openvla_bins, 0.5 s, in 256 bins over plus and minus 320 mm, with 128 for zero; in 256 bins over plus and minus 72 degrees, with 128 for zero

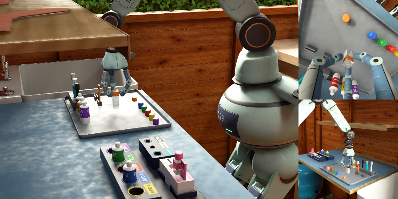R -121 -27 1492, 1 95 32, 31 30 -90, 32, tips 0 -23 146, 21 12 147, -21 12 146. Base. Camera 512, -1 -95 -32

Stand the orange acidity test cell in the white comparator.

128 128 128 128 128 128 30 128 131 128 126 127 128 129 127 128 128 128 128
